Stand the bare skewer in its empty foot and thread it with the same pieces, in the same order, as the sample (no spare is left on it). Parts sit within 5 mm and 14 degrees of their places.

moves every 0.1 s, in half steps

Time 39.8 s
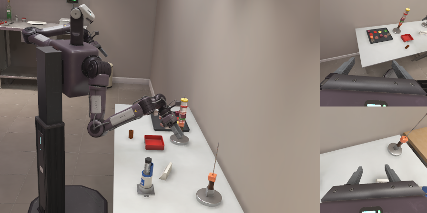C522 R546692643561572468477477405066e438693647 L415645828573567485479500402110e299612799

R471494605500488506500
R471496605498486506500
R473498605498484506500
R475498607502482506500
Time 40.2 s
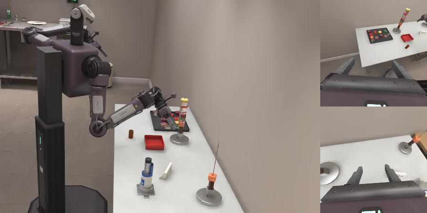C522 R540691666561575473488475404066e439695652 L415645829573567485479500402110e299612799

R475500607502482506500
R477502607502480506500
R477504607504478506500
R479504607504478506500
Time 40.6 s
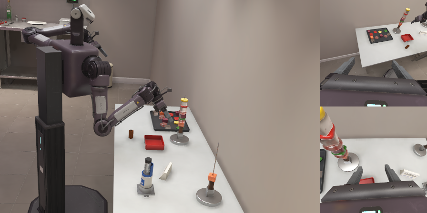C522 R535692691561578484504477403066e442696658 L415646829573567485479500402110e299612799

R479504607504476504500
R481508607506474504500
R481510609508474506500
R483510609508472504500
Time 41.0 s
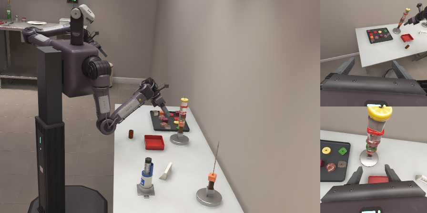C522 R530693715560580499524481405066e446697666 L415645829573567485479500402110e299612799

R483512609510470502500
R485514609510468502500
R485516609510466502500
R487518609510464502500
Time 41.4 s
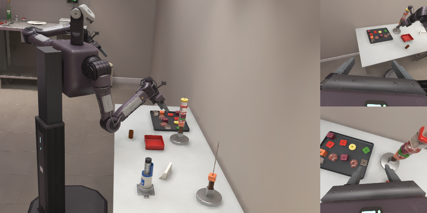C522 R527697740556581518547487413066e450696672 L415646829573567485479500402110e299612799

R489520606512464503500
R491520602512464501500
R491522598514464501500
R493524594514464501500
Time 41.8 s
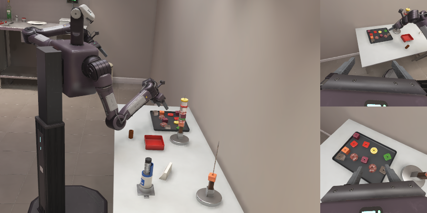C522 R525702763548579539569494428066e457694675 L415646829573567485479500402110e299612799

R494526588512464499500e542484498
R496528584512464497500e538484498
R498534582514464497500
R500536578514466497500
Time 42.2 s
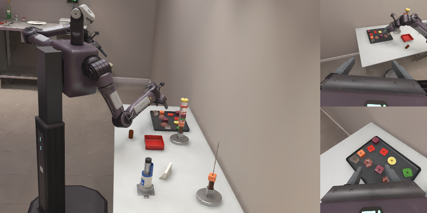C522 R524708781538574555584498446066e466691676 L415646829573567485480500402110e299612799

R503540566514470497500
R505540552512476499500
R507534530506484498500e507496516
R503522514504492498500
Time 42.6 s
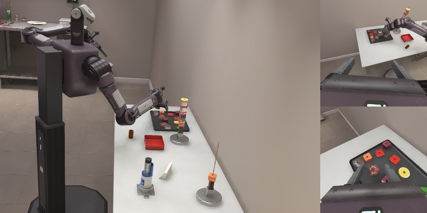C522 R525717793527570566593500462066e470688679 L415646829573567485479500402110e298612799

R502510504
hold
R500498496
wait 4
R502500496
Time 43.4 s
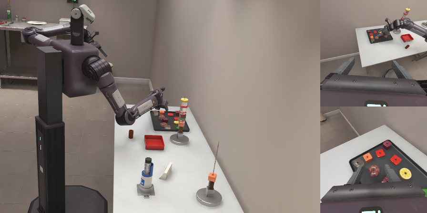C522 R525718794527569567593500463066e470688679 L415646829573567485479500402110e298612799

hold
R500498496
hold
hold
R502510504500496500500
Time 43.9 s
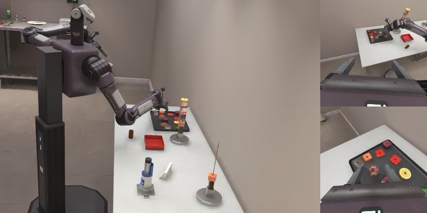C522 R525718794527569567593500463066e470688679 L415646829573567485479500402110e298612799

R503524512500490500500
R503536518500484500500
R503546518500482500500
R501546512500488500500
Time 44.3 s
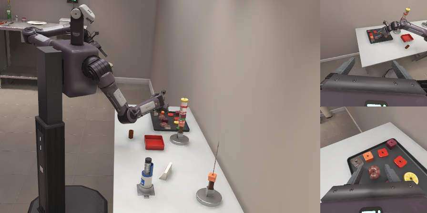C522 R526724797521569569596500471066e473686682 L415646829573567485480500402110e298612799

R500540504
R498528498502498500500e508494502
R498520496e510492498
R502510496500500500500e508494500
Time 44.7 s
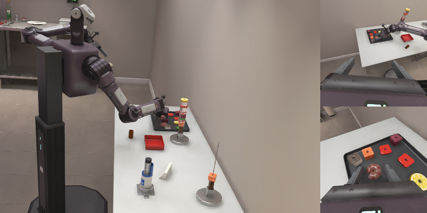C522 R526733798518569570597500475066e475685683 L415645829573567485479500402110e298612799

hold
hold
hold
R498498498500500500497
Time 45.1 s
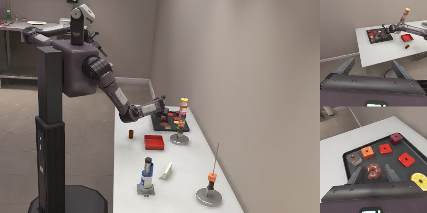C522 R526734798518569570597500475066e475685683 L415646829573567485479500402110e298612799

R498498498500500500496
hold
R500498498500500500497
hold
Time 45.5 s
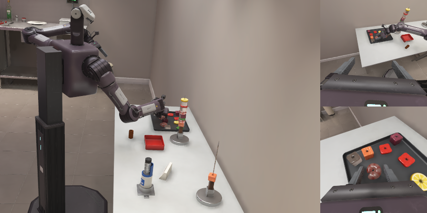C522 R526734798518569570597500475059e475685683 L415646829573567485479500402110e298612799

R500498496500500500497
hold
R500498498502500500497
hold
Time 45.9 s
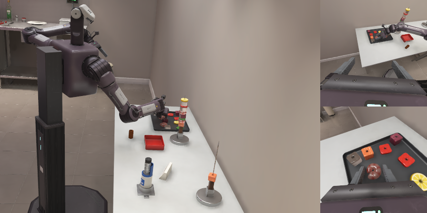C522 R526734798518569570597500475053e475685683 L415646829573567485479500402110e298612799

R498498498500500500497
hold
R500498498500500500497
hold
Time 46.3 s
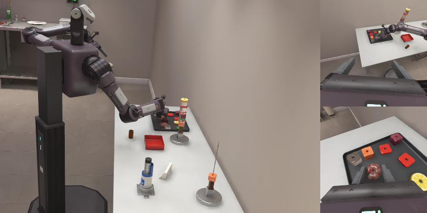C522 R526734798518569570597500475047e475685683 L415646829573567485479500402110e298612799

R500498496500500500497
hold
R498500498500500500497
hold
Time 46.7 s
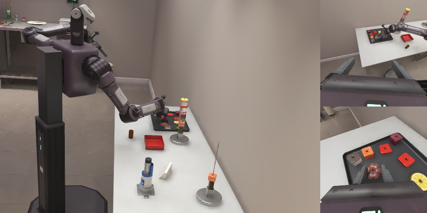C522 R526734798518569570597500475042e475685683 L415645829573567485479500402110e298612799

hold
R500500498500500500497
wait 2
R500484496
R500468492
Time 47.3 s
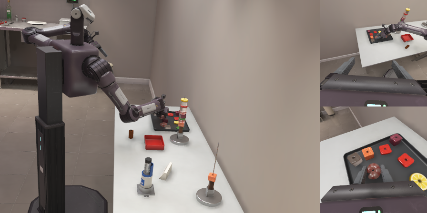C522 R526732798518569570597500475041e475685683 L415646829573567485479500402110e298612799

R499444482500502498500
R498426466498504496500
R497418446496506496500e500502464
R498422428496506494500e496504456
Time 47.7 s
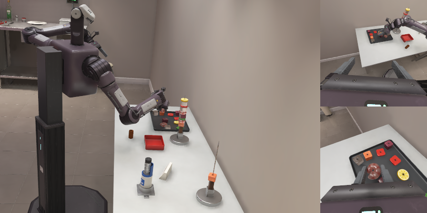C522 R525716789523570568596497472041e476685676 L415645829573567485479500402110e298612799

R498428416496508494500e497502448
R498436410494510494500e497500444
R501442404494512492500e495496442
R501448400496512492500e491494437
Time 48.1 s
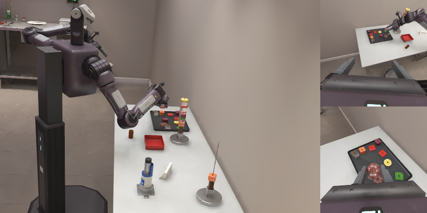C522 R525702770532570563593490464041e475685663 L415645829573567485479500402110e298612799

R501452396496514492500e489492435
R503456394496514492500e489488435
R505460394496514494500e487484433
R505462392498516494500e481480433
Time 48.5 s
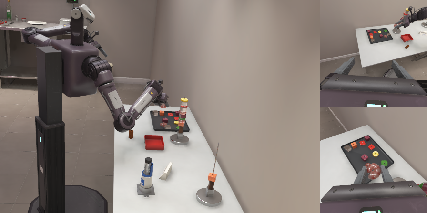C522 R526693747543569558588483455041e472682648 L415645829573567485479500402110e299612799

R507464390498518494500e482466417
R507466390498518494500e481454407
R509466390498518492500e466464420
R509468390500518494500e447480437
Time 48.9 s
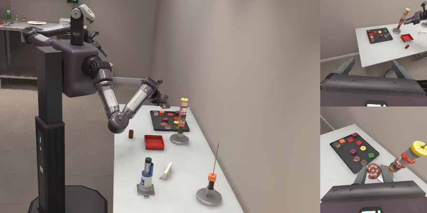C522 R528685723554567551580478444041e465675630 L415645828573567485479500402110e299612799

R511470390502518494500e439476439
R511470390502520494500e433480447
R511470390502520494500e430482456
R516470389502522494500e429492472
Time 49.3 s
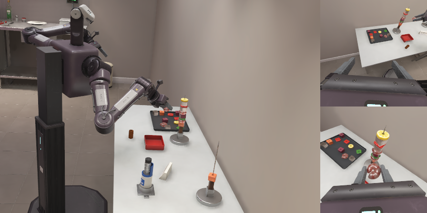C522 R530679700564564543570476432041e450671618 L415645828573567485479500402110e299612799

R518472389502522496500e433494479
R518472389502522496500e435488481
R518474389504524496500e442496491
R518474389504524496500e448492489
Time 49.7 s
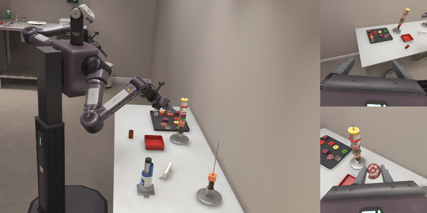C522 R534673675572561533556477421041e436670615 L415646828573567485479500402110e299612799

R520474389504524496500e455482486
R524474389506526496500e466486490
R524474389506526498500e482496497
R525474391506526498500e494498500
